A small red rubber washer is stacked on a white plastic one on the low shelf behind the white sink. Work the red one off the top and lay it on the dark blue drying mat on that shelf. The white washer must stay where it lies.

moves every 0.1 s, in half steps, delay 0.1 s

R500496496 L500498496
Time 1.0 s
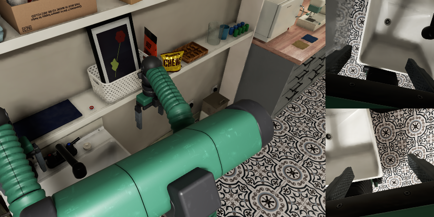C543 R499699448500600500571500571110e531651379 L404687365500600500570500571110e445659311

B500497497
B501489490
B503479480
B504468469
B504458460
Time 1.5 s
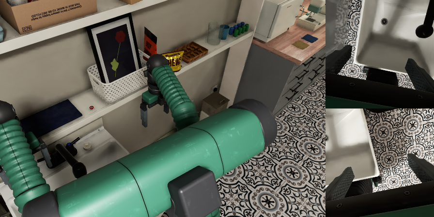C543 R511698453501600501574499567110e541651385 L412687376500600501574499567110e451660323

B504449452
B504443445
B504438440
R505496496 B505436437
B505434436
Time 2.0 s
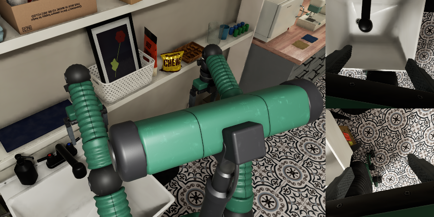C543 R569699476500600500587500550110e582651401 L456687422500600500587500550110e480660360

B504434436
B504436437
B505440441
B505445446
B504451453
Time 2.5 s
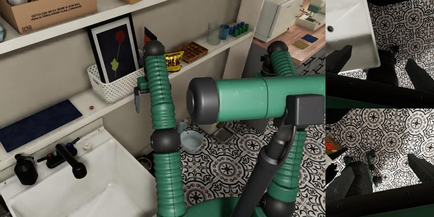C543 R628700485500600500595501530110e620651408 L506687456499600500595501531110e512660386

B503460461
B503470471
B502481481
L485500492 B501491491
B504498498
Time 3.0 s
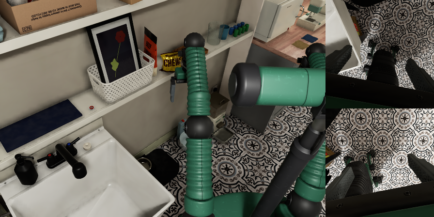C543 R662700484499600500598501519110e648651409 L537687469499600500598501520110e538659402

B512501500
B522501500
B531500499
B540499499
B549499499
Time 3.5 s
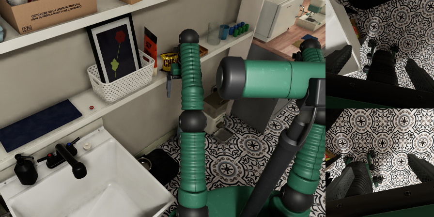C543 R657699496500600500598500519110e646652422 L532687481500600500598500519110e536660415

B556500499
B561501499
B564501499
B567501498
B568501498
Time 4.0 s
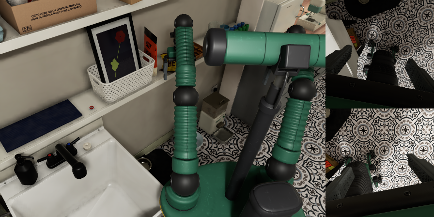C543 R652699529500600500598500518110e640651455 L527687515500600500598500519110e530660448

B568501498
B566500499
B563500499
B558500499
B552500499
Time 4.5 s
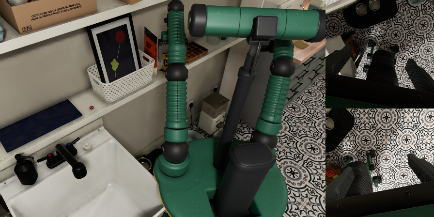C543 R646700564500600500598500518110e633651488 L521687550500600500598500518110e524659483

B544500499
B536500499
B527500499
B517500499
B507500500
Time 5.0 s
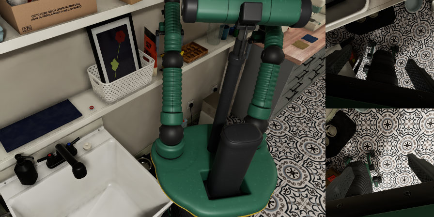C543 R644700581500600499598500517110e630651506 L519687568500600500598500518110e521659500

hold
hold
hold
hold
hold
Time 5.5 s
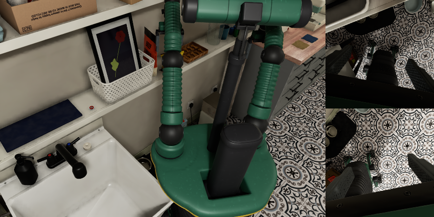C543 R644699581500600500598500518110e630651506 L519687567500600500598500518110e521659501

hold
hold
hold
L481510482500506500460
L462522467500514500460
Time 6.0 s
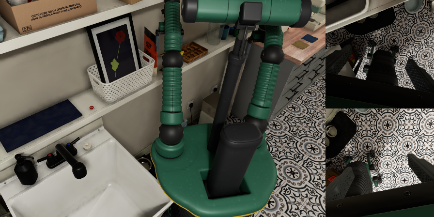C543 R644699581500600500598500518110e630651506 L517688567499600500599501517103e520657498

L442534447500520500460
L430542435502524499460
L423546430502528499468
L421548431500528500500
L423548434498528501500
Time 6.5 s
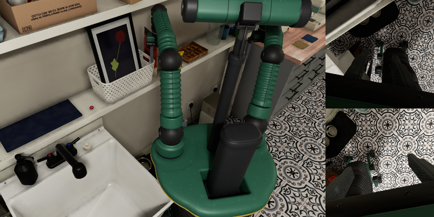C543 R643699581500600500598500518110e630651506 L500700552500600501600500494042e516644476

L425548433498528501500
L425548433500528500500
L424546432500528500500
L424546432501528502500
L425548433501528502500
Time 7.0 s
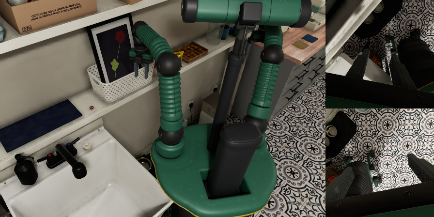C543 R643699581500600500598500518110e630652506 L482712536501600500596500471042e515641466

L425548433498526501500
L426546435498526501500
L425546433501528502500
L425546433501528502500
L425546433500528500500
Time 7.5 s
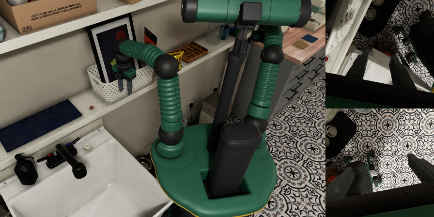C543 R643699581500600500598500518110e630652506 L461726517500600501584500446042e512641461

L426546435500528500500
L433542441501526502500
L443536449499522503500
L457526460499516503500
L468520469501512502500
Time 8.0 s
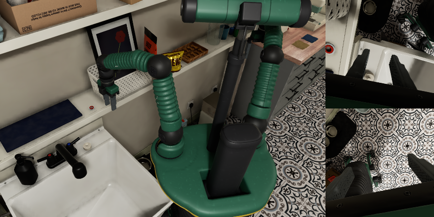C543 R643699581500600500598500518110e630652506 L444737503501600500571500429042e506642463

L479512479501508502500
L488506488
L496500495498502501500
hold
L502496499500500500500
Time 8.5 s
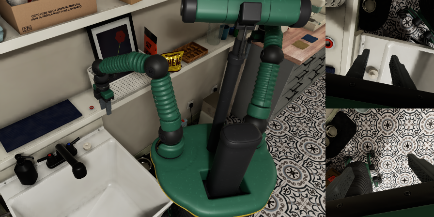C543 R643699581500600500598500518110e630652506 L441740500500600500568500426042e504643464

hold
L497498499
L485500509
L467500524
L449504541
L434508553
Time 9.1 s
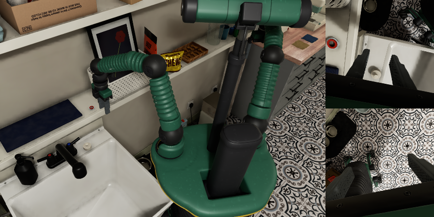C543 R643699581500600500598500518110e630652506 L438740503501600500568500427042e501644466

L429512555
L430516553
L441518545
L454518534
L469514523
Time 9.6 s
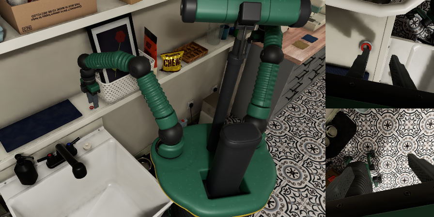C543 R643699581500600500598500518110e630651506 L419744518501600499568499427042e483658481

L483510515
L492504506
hold
hold
hold
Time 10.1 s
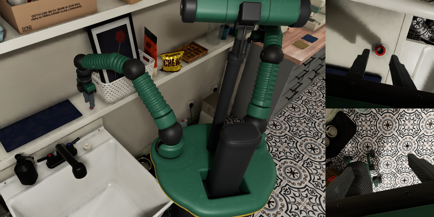C543 R643699581500600500598500518110e630651506 L415747521501600500568500427042e481660482

hold
L504496498
L503492497
L505492496
L503494497
hold
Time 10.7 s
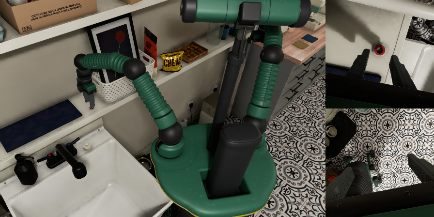C543 R643699581500600500598500518110e630651506 L416746520500600500568500427042e482660482

hold
L503508501500500500486
L504520505
L506526504
L505524502
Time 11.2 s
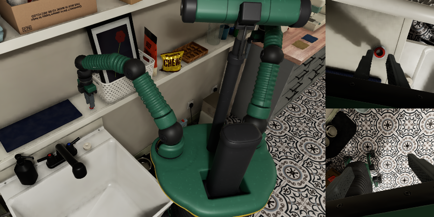C543 R643699581500600500598500518110e630651506 L416750521501600500568500427028e481661483

L502518499
L502514499
L501510497
L501506497
L501502497
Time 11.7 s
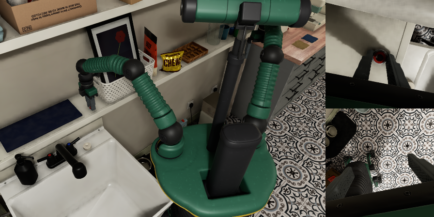C543 R643699581500600500598500518110e630651506 L416754521500600500568500427028e480662484

hold
hold
L502498499
L502496499
hold
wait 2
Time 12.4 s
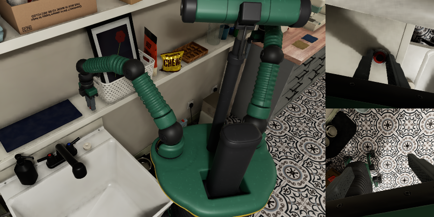C543 R643699581500600500598500518110e630652506 L416754522500600500568500427028e480662484

L501496497500500500491
hold
hold
hold
L501496497500500500495
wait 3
L504490498
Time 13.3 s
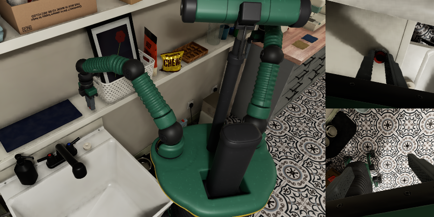C543 R643699581500600500598500518110e630651506 L416754521501600500568499427023e480662484

L504482498
L502468499
L501462497
L501472497
hold
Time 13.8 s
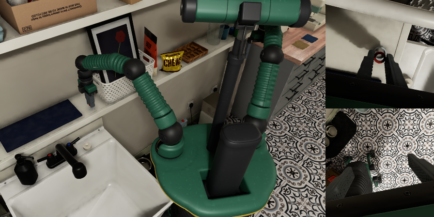C543 R643699581500600500598500518110e630651506 L416748521500600500568500427023e481660483

hold
hold
hold
L485494487
L467492476
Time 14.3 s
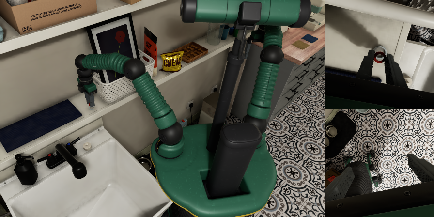C543 R643699581500600500598500518110e630651506 L415748521501600500568499427023e480661483

L446492465
L435494460
L431500455
L433504456501500502500
L446510464
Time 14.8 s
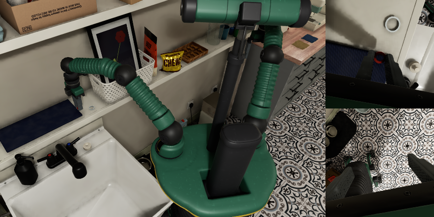C543 R643699581500600500598500518110e630651506 L399748511501600500568499427023e469669480

L459514473
L477516484
L490516492
L498510496
L501506497
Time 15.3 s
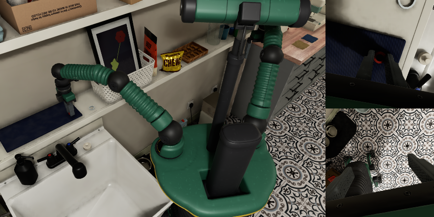C543 R643699581500600500598500518110e630652506 L392753507500600500568500427023e464674479

hold
hold
hold
L504498498500500500519
L504496498
hold
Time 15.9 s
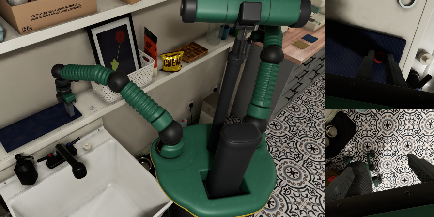C543 R643699581500600500598500518110e630652506 L392753507500600500568500427031e465674479

hold
hold
hold
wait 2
L504478498500500500540
L506456495500500500540
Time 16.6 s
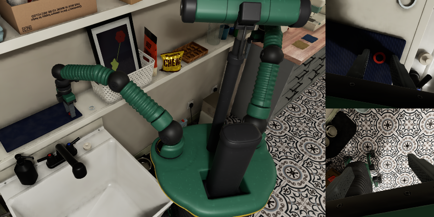C543 R643699581500600500598500518110e630651506 L392753507500600500568500427042e465674479

L521434488500500500540
L538426478500500500540
L558432469500500500534
L569446464
L563466469
